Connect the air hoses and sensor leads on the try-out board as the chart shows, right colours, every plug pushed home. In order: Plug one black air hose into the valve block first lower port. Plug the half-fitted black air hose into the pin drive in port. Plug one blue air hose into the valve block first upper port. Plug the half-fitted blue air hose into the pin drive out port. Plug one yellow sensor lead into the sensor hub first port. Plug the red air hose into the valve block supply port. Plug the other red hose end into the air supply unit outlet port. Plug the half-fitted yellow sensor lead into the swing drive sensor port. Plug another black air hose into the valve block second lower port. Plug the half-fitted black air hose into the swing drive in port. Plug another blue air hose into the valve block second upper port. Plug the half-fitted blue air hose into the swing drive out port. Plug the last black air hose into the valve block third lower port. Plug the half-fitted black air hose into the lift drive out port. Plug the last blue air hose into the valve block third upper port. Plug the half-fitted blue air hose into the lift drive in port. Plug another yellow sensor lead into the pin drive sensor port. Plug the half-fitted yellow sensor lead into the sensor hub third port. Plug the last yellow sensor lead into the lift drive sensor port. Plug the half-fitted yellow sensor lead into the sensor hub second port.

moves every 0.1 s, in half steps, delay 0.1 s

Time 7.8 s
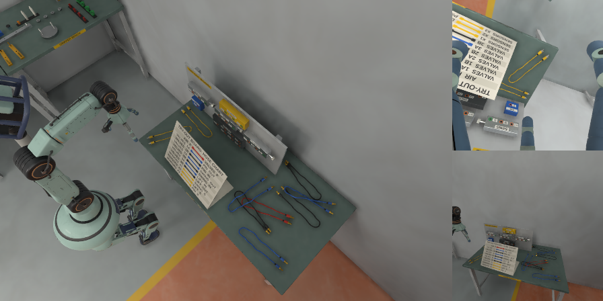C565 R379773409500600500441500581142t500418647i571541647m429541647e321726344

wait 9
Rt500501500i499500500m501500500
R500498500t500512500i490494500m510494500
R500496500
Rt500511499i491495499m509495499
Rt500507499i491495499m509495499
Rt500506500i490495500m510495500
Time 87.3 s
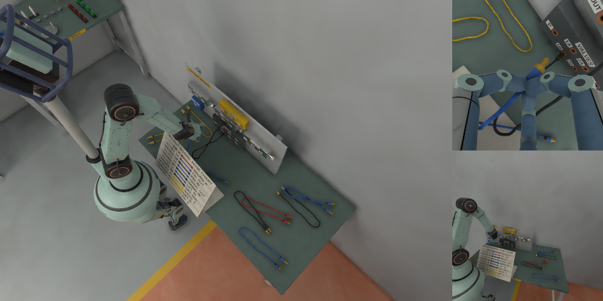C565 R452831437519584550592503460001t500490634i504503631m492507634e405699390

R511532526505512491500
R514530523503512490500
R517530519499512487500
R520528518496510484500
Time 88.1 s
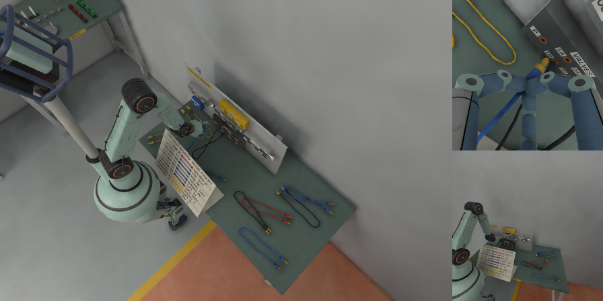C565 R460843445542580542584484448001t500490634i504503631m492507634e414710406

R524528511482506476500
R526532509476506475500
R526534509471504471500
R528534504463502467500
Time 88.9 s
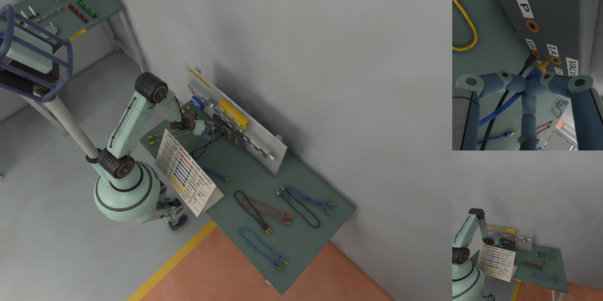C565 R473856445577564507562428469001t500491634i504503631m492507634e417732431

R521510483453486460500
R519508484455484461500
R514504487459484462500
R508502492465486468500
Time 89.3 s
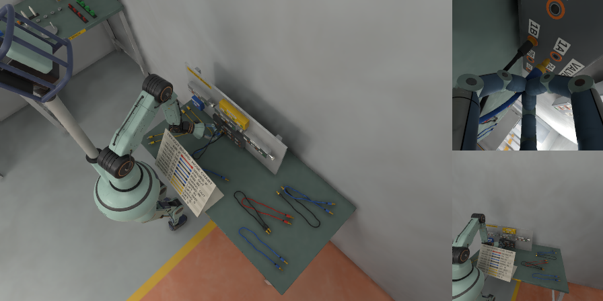C565 R478858441593537497537407507001t500491634i504503631m492507634e419747440

R504500493472486474500
R502500494479488480500t500509494i493496495m512491490
R501500496484492483500t500508494i494496496m510492491
R501500498489494489500t500507495m510492492
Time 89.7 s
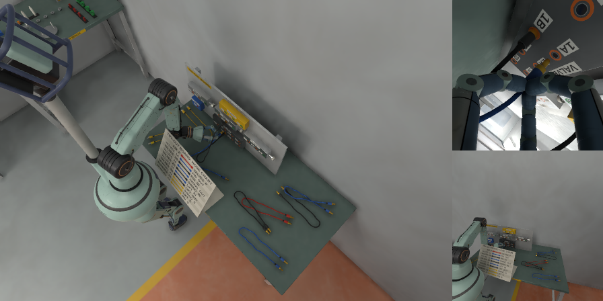C565 R478857440598522500522405524001t500491634i504503631m492507634e421757442

R498502499492496492500
hold
hold
hold
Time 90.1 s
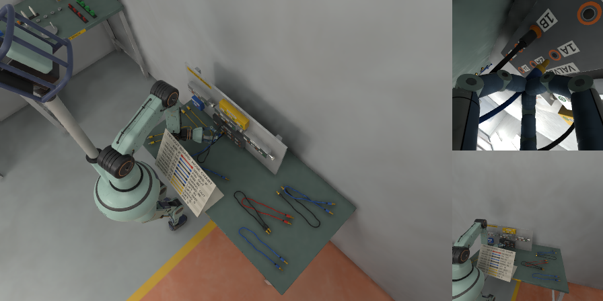C565 R478857440599517501516406529001t500490634i504503631m492507635e421759443

R500500500
R501498502
R506496508498506501500
R509496511498510501500
R509494513498510501500
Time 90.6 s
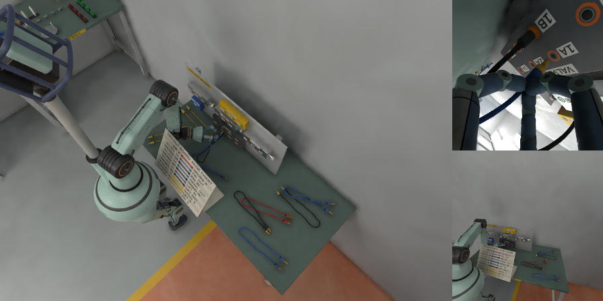C565 R479857441598518496518406530001t500490634i504503631m492507635e420758443

R506496508498508501500
R503498505
hold
R500500500
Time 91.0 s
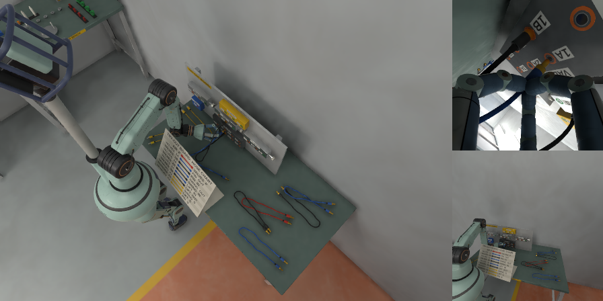C565 R480856442598518493519407530001t500490634i504503631m492507635e419757444

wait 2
R502498501
R505498504
R507500506
R509500511
R513500514500498500500
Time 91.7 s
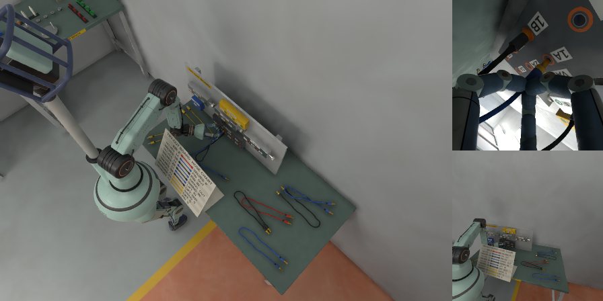C565 R481856443598518493519407530001t500490634i504503631m492507635e419757444

R517498515500496500500t500508494m511492491
R522498518500494500500t500509493i493496495m512492490
R521500520t500510493i493496494m513492489
R523500523t500511493i492496495m514492489
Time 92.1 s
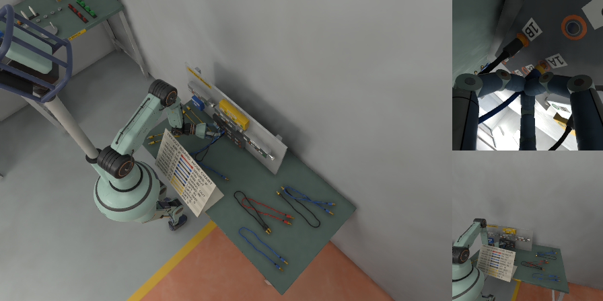C565 R483856445598518496519407531001t500489633i503501629m490505634e420757443

R521500520502498499500t500512493
hold
hold
R509500507
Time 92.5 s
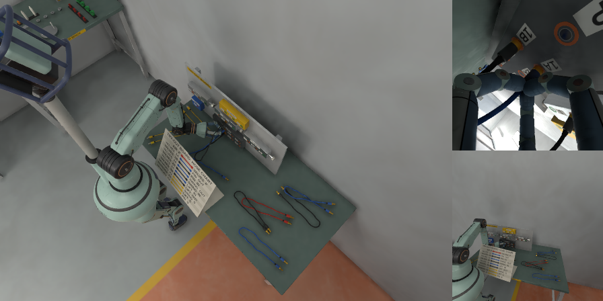C565 R483856446598518496518407531001t500489633i503501629m490505634e420757443

R502500501
R499500498
R499500496t500511493
Rt500506495i498499497m509495492
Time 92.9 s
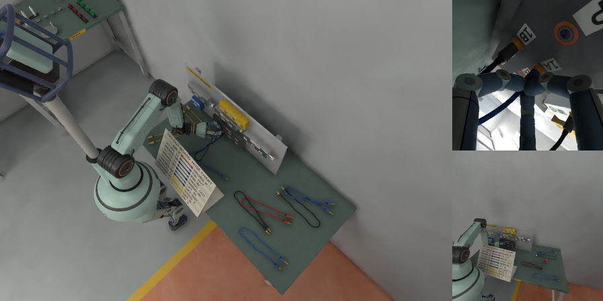C565 R483856446598518497518406530001t500489634i503502630m491505635e420757443

Rt500498497i506504500m500500496
Rt500491499i512507502m493504498
Rt500490500i512507503m491504499
hold
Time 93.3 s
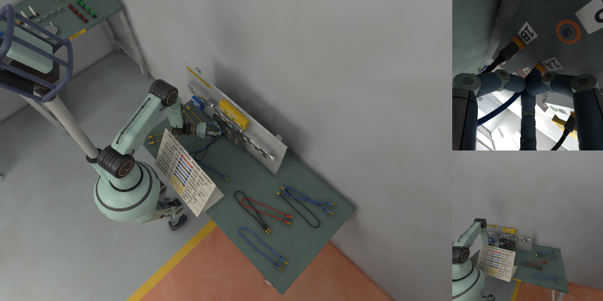C565 R483856445598518497518406530011t500485632i510506631m488507632e421757443

Rt500498500i505503501
Ri502501500m499500500
R498500501
R493498502t500499500
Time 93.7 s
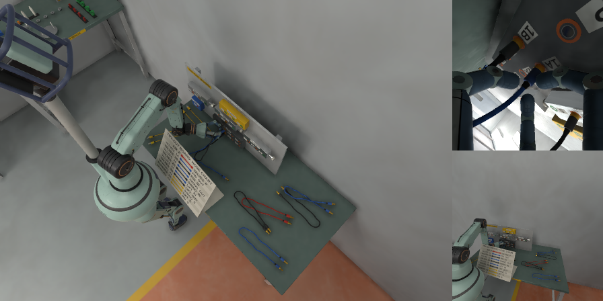C565 R483856446598518497518406530023t500481633i517510632m483510632e420757443

R487496503
R478494506
R469492508
R462492508
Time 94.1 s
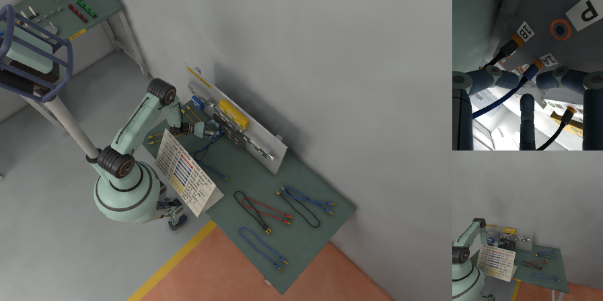C565 R478855447598518497518406530023t500480633i517510632m483510632e417756445

R465494507t500501500
R478496504
hold
hold
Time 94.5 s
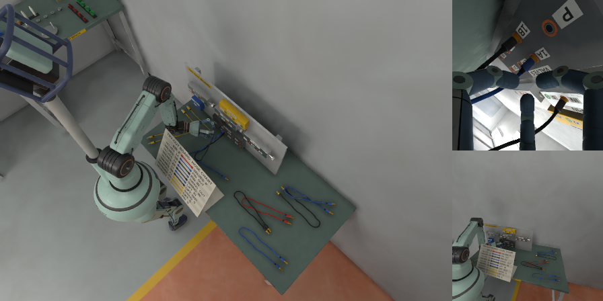C565 R473854448598518497518406530023t500481632i517510632m483510632e413755447

hold
R488492499513506504500
R476480497529512506500
R467470493542520507500
R460464487551528510500
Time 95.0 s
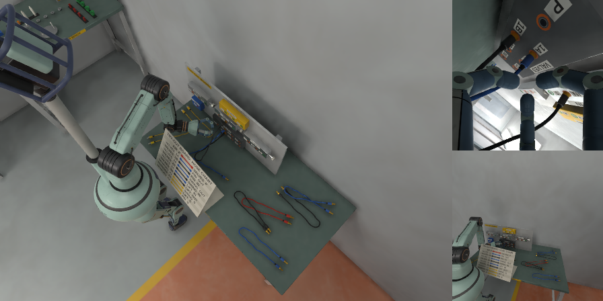C565 R470851447597521494522404515023t500481632i517510632m483510632e409749447

R460456479559532510500
R464454471562536509500
R471456463560540506500
R478456461559542504500
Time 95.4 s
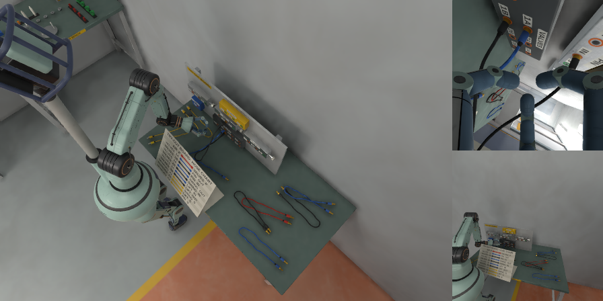C565 R462842442593533483526409467023t500481632i517510632m483510632e402732441

R487456457558542499500
R492456452559544496500
R498458446558548491500
R503462445557548489500
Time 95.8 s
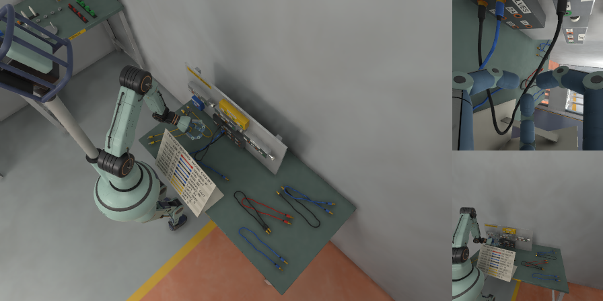C565 R459833431586543472508435425023t500481632i517510632m483510632e400719430

R510468442553548488500
R513472437551548487500
R522480429549548487500
R531488424547548488500
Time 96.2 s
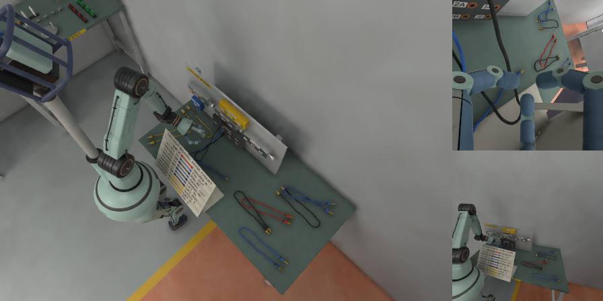C565 R462826415577550460468476409023t500481632i517510632m483510632e402711419

R540508424537538496500
R546528425524528503500
R549546428513516512500
R549560437507506521500
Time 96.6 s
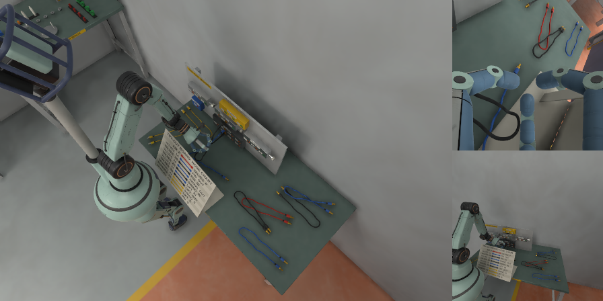C565 R470830401567558455448493415023t500481632i517510632m483510632e412710410

R545572444503498526500
R541578451501492527500
R535584462501486527500
R531592469503484528500
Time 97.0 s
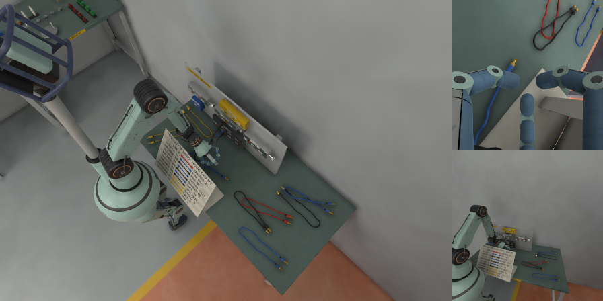C565 R480849388555572458454484413023t500481632i517510632m483510632e427719405

R526590480501482525500
R519584491498480522500
R511572499497480518500
R505558504494480513500
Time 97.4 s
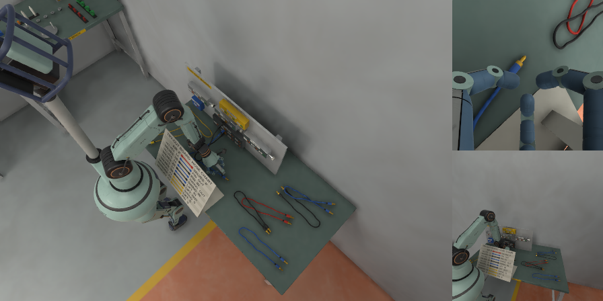C565 R484867385547580463468477408023t500481632i517510632m483510632e439732404

R501542504495482509500
R499530504496486507500
R499514502
hold
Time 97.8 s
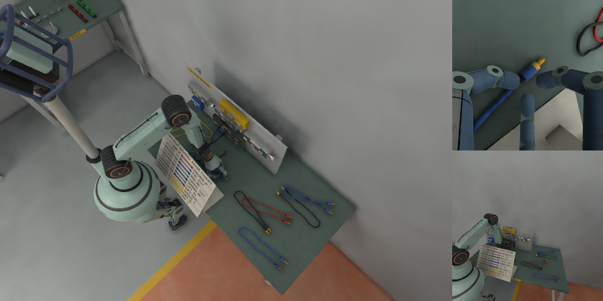C565 R484875386545582465480471406023t500481632i517510632m483510632e442737405

hold
hold
R507502491
R513506485498500499500
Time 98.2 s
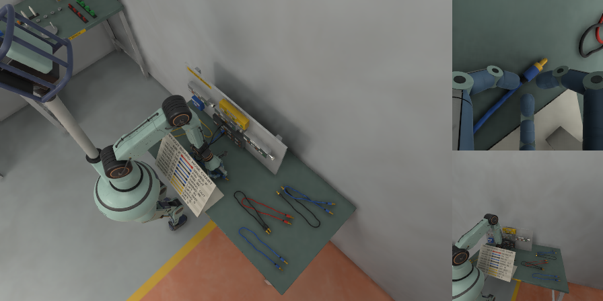C565 R485875386546582466480472406023t500481632i517510632m483510632e443737404

R510510488
R503514497
R500518500
R500518500
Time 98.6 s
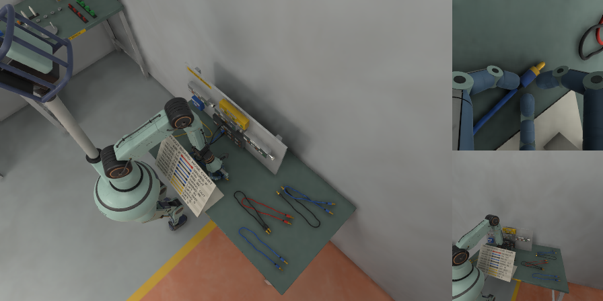C565 R486879384546582465480471406023t500481632i517510632m483510632e445740404

R500510500
hold
hold
R501510498t500499500
R501516498t500504500i496498500m504498500
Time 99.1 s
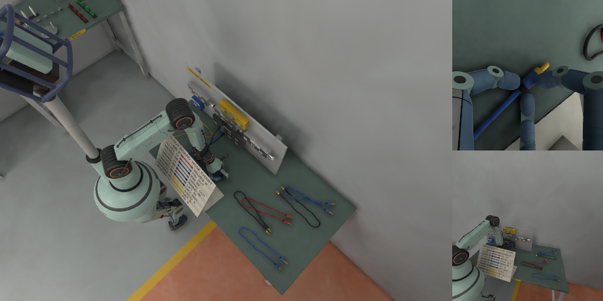C565 R486880384546582465480471406022t500482631i517510632m484510632e445741404

R501516496t500504501
Ri496498500
Rt500504501i499500500m503496500
Rm503496500
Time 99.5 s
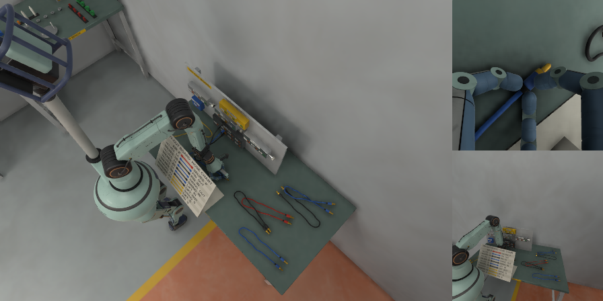C565 R486880384546582466480472406015t500485632i515508632m488509632e445742404

Rt500504500
Rt500504501i500500501m503497501
Rt500504501m499499501
Rt500501499i498498499m501497498
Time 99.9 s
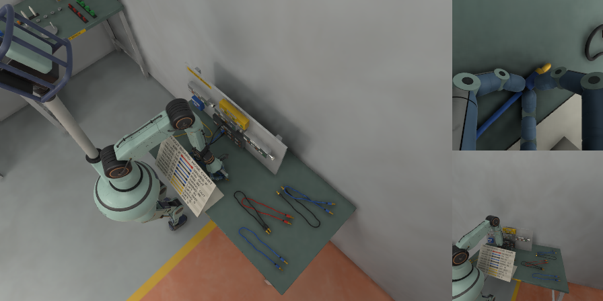C565 R486880384546582466480472406012t500488633i515509632m490508633e445742404

Rt500502497i495497497m503496496
R501512496
R501504498i496497498
R499496498
